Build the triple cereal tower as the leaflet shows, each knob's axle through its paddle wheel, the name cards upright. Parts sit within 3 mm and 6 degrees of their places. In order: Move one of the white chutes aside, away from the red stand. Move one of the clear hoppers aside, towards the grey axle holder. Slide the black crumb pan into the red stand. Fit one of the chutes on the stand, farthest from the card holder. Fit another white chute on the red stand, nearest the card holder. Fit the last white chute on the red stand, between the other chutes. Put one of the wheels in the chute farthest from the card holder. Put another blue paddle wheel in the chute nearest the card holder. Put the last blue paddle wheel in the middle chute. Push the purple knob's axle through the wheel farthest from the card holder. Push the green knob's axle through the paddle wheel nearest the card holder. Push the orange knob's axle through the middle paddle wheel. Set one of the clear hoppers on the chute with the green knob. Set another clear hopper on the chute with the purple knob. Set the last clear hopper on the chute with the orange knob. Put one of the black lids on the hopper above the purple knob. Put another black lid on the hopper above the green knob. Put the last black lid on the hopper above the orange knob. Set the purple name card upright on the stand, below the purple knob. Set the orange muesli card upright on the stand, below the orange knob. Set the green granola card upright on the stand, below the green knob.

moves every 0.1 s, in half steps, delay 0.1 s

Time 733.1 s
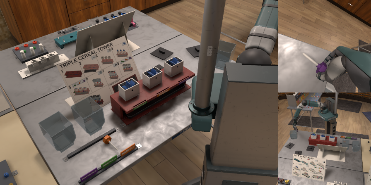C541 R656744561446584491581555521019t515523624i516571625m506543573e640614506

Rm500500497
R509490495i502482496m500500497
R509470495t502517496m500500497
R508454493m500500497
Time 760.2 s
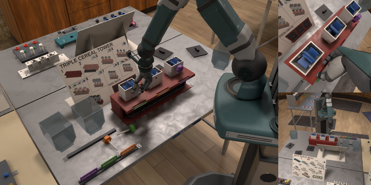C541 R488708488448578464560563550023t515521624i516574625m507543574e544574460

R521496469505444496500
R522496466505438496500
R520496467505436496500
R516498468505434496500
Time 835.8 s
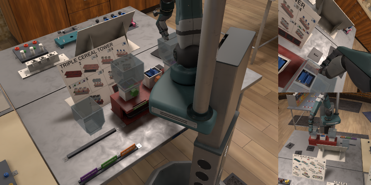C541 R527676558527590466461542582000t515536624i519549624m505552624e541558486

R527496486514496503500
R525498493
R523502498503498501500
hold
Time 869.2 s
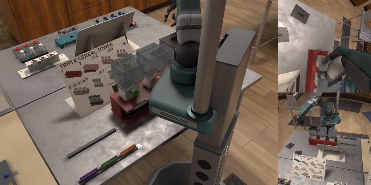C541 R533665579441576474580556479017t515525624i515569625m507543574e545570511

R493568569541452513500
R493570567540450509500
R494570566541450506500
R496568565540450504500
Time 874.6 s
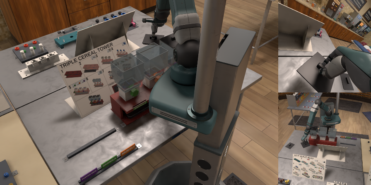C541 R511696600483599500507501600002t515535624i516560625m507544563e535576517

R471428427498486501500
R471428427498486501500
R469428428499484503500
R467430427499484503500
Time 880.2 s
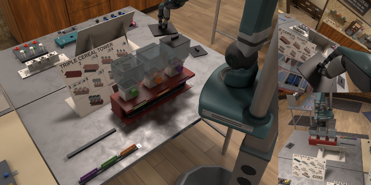C541 R522645535485599493461501592002t516535624i516560625m507545563e593554445

B501501421
B501501425
B501501432
B501500439
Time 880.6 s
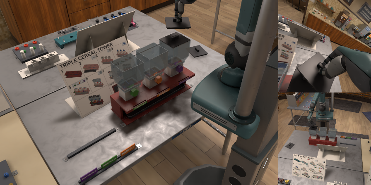C541 R544646553484599495483502599002t516535624i516560625m507545563e593554449

R497496486 B500500446
B500500454
B500500463
R515500501 B500500472
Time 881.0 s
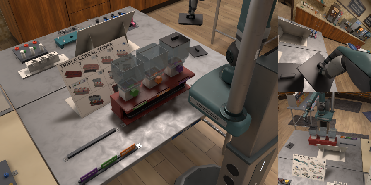C541 R560645559484599498498501600002t516535624i516560625m507545563e594554450

B500500481
B500500491
R513500501
hold
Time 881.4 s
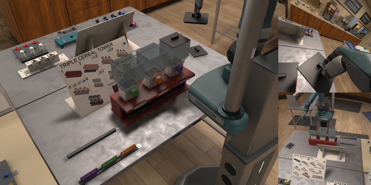C541 R565645560483599499503501600002t516535624i516560625m507545563e595554450

hold
hold
hold
R482506485498492501500
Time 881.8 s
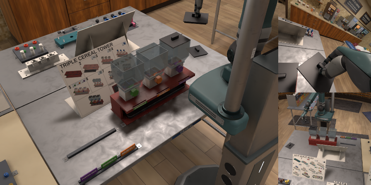C541 R564645560483599499502501600002t516535624i516560625m507545563e595554451

R448510468498482501500
R416510452496474501500
R399510441497470503500
R390510434497468503500
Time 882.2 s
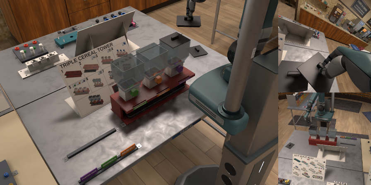C541 R552647554484599495489503599002t516535624i516560625m507545563e595554450

R386508429497468503500
R384506423497466503500
R384504417500466504500
R387502412500468504500
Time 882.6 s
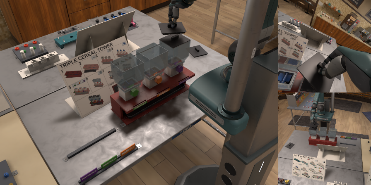C541 R530649540485598490467504594002t516535624i516560625m507545563e597554451

R389502407500468504500
R388502403500468504500
R387502401500470504500
R386504399498470505500
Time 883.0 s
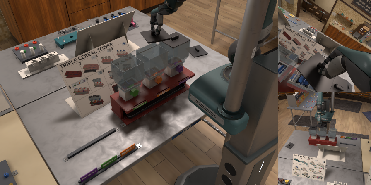C541 R509649524485598486446503584002t516535624i516560625m507545563e596554453

R386508399498472505500
R388510398500472504500
R395512400499474503500
R415526414499482503500
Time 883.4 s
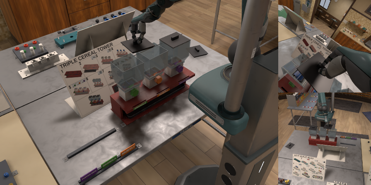C541 R489650508486597482430503572002t516535624i516560625m507545563e589554458

R440542435499488503500
R466552455
R485550469
R494532477
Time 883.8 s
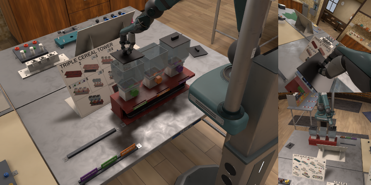C541 R479659500487597480425503566002t516535624i516560625m507545563e579555462

hold
hold
hold
hold
hold
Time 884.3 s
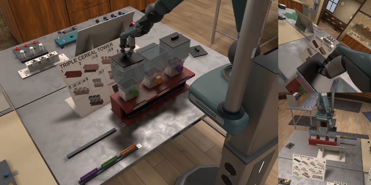C541 R479661499486597480425503566002t516535624i516560625m507545563e576556463

R496500482
R495500481
R495498476500500500500
R495498476
hold
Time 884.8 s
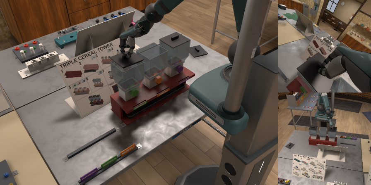C541 R479661498486597479424503565002t516535624i516560625m507545563e577556463

hold
hold
R494502489500502496500
R493504494499502492500
R495508493499502492500
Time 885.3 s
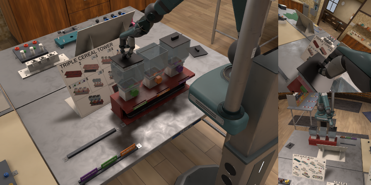C541 R478661498487597479425504566002t516535624i516560625m507545563e576556463

R496510489
R497510486
R497508486t501511496i502489497
R498506488
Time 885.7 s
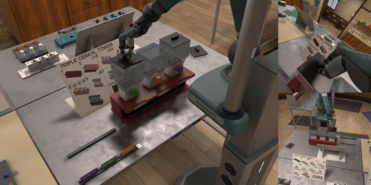C541 R478663500490597478425507566002t516535624i516560625m507545563e574556464

R498504488
R498504488
R497508486
R496512484503500503500
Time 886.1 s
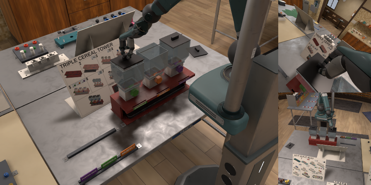C541 R478664500490597478425507566002t515536624i516560625m507545563e574556464

R497514480505498507500
hold
hold
hold
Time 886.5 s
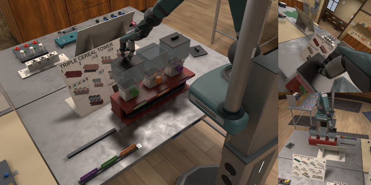C541 R478666500488597480424504565002t516535624i516560625m507545563e573557464

R496502484t500506498i500494498
Rt499500500i500500501
Rt500498500i500502500
Rt500496500i500504500
Rt500496500i500504499
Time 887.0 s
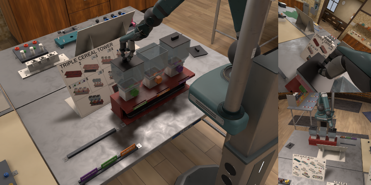C541 R478666500488597480424504565005t516534624i516562626m507545563e573557464

hold
Rt500497500i500502500m500498503
Rm500498507
R496494484t500498500m499499508
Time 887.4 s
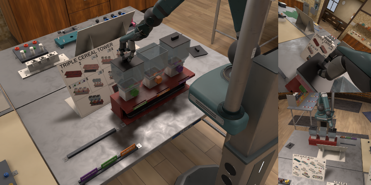C541 R478666500488597480424504565010t515530624i516565625m507545563e573557464

R496480484m499500503
R496468484i499500500m500500502
R496460484m500500502
R496458484
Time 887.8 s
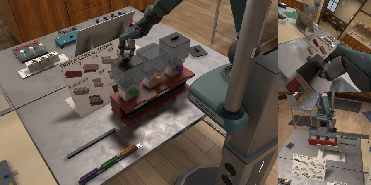C541 R478663500488597480424504565012t515528624i516566625m506543570e575556463

R496456484m500500502
R496466484m500500502
R496482484m500500502
hold
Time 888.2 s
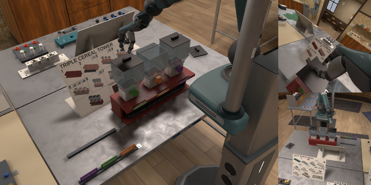C541 R478654500488597480424504565011t515528624i515566625m506543572e580555461

hold
R513506517500512500500t500496500i500503500
R532510552499524503500
R548516585497532503500
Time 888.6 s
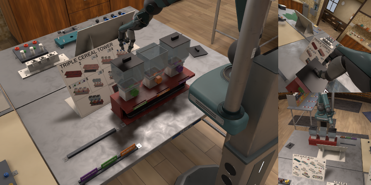C541 R479654502487597480426504567013t515527624i515567625m506543574e580555461

R556518601499536503500
R562520611499540503500
R564520615500540504500
R566524616500540504500
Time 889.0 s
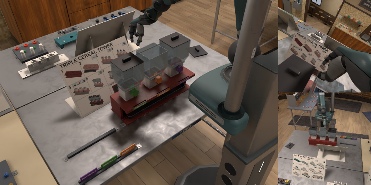C541 R490657522480596481444504583017t515524624i515569625m506543574e581555465

R569526617500538504500
R575528617500538504500
R579532616500538504500
R583538610500536506500
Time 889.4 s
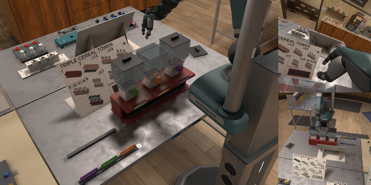C541 R502662546472595486468505595017t515524624i515569625m506543574e579557472

R587544604502534506500
R594550600502534506500
R597552596502534506500
R600556593502532506500
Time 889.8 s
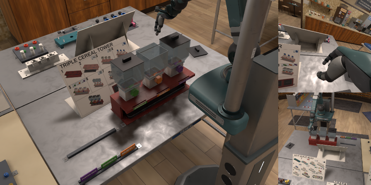C541 R518670567466594493492504600017t515524624i515569625m506543574e577560483

R603558588505532507500
R605558587505530507500
R606560585505530507500
R606560585505528507500
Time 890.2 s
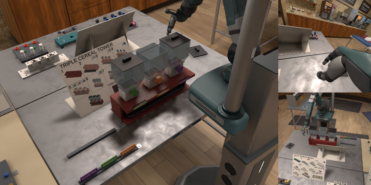C541 R535681585461592503514503599017t515524624i515569625m506543574e578566497

R607562582505528507500
R609562581505526507500
R609564581505526507500
R606562580505524507500
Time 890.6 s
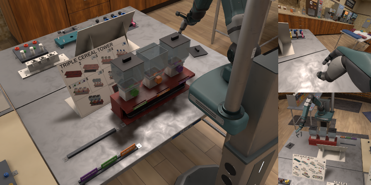C541 R554693602458590513533502594017t515524624i515569625m506543574e582576512

R608562580507524506500
R608562580507524506500
R607564578507522506500
R603570573507520506500
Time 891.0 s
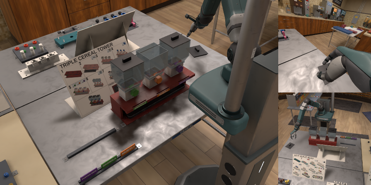C541 R572705619458588522549501587017t515524624i515569625m506543574e589589525

R594574564507518506500
R571574542504512505500
R546568521
R527544505503502501500
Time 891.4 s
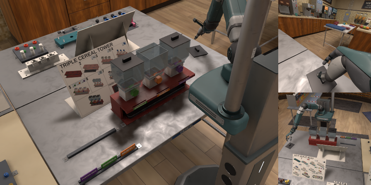C541 R587720633458586530559501581017t515524624i515569625m506543574e595606534

hold
hold
R514500497
R514504497
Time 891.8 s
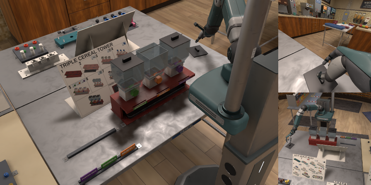C541 R588725634458585531560500580017t515524624i515569625m506543574e596611536

R514524497
R513546495
R512560493
R512558493
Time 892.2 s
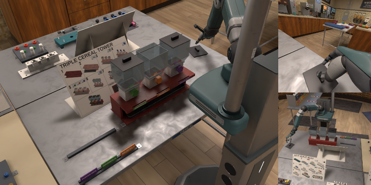C541 R589730634458585531560500580017t515524624i515569625m506543574e596615537

R512546493
R513532495
R513526495
R512522498
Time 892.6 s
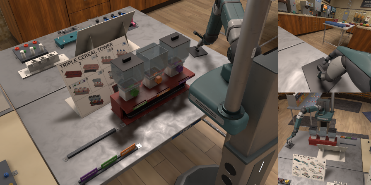C541 R589739633458585531560500580017t515524624i515569625m506543574e596623539

R512514498
hold
hold
hold
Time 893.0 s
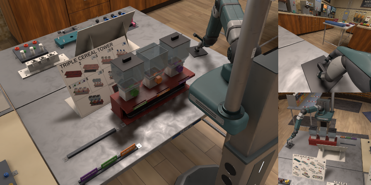C541 R589742633458585531560500580017t515524624i515569625m506543574e596626540

Rt500504500i500495500
hold
Ri500495500
Rt500503501i500495500m500500501
Ri501495500
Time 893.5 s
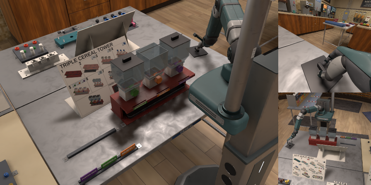C541 R589742633458585531560500580011t515528624i515564625m506543574e596625540

Rt500504500i501495500
Rt500501500i500499500
R511502496t500506498i500494498m500500499
Rt500511497i501490496m500500497
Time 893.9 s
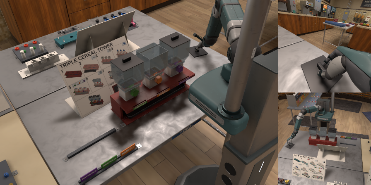C541 R589742633458585531560500580008t515529625i516561626m506543575e596625540

Rt501514496i502487496
R510500498497494497500m500500497
R510498498492488490500m500500497
R509498501490482484500i502489496m500500497
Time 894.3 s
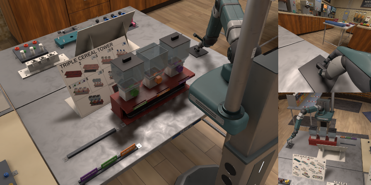C541 R589743633459586530559500581004t515532624i516558625m506543572e596626540

R507498502489476481500t502512497i502488496m500500497
R507498502487472477500m500500497
R506498500487472477500
R508498499490470478500m500500497
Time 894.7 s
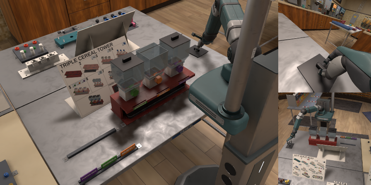C541 R589742634468593518547500589004t515532624i516558625m507544568e596625540

R508498499492470477500
R506498500492470479500t501513496i502489496m500500497
R506500498494470479500
R506500498496468478500
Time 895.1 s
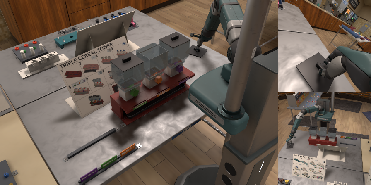C541 R588742634481598506528500596003t516532624i516558625m507544565e595625540

R508500497496468478500m500501499
R506500498497468480500
R506500498499468479500
R505500496500474483500
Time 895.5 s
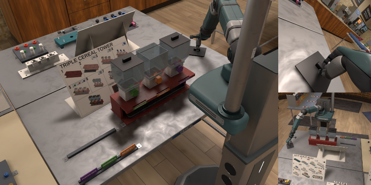C541 R588742634497600500506500600003t515533624i516557625m507544563e594626540

R508500497501486491500
R511500496501500502500
R514500497500516513500
R516500496501526521500
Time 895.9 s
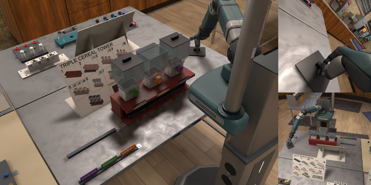C541 R588742634504600501495500600003t515533624i516557625m507545563e593626540

R516500496502530523500
R516494496501526521500
R513484495502520516500t504512496
R514468497502512510500
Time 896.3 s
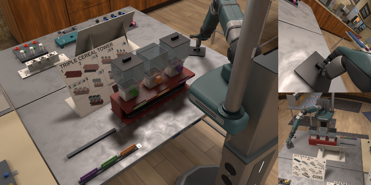C541 R588742634491600502514500599003t514533624i516557625m507545563e594625540

R514452497
R512456498
R511476496499500503500
hold
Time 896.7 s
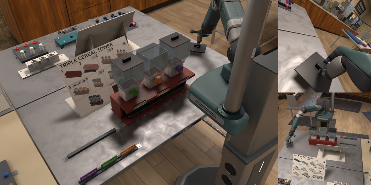C541 R588734634487599503520499598003t515533624i516557625m507545563e595619538

hold
hold
hold
R491472480500494500500
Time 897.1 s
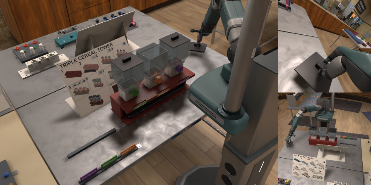C541 R588734634486599503520500598003t515533624i516557625m507545563e595618538

R471442462500490500500
R452416445499486498500
R445408437497484499500
R440402435497484499500
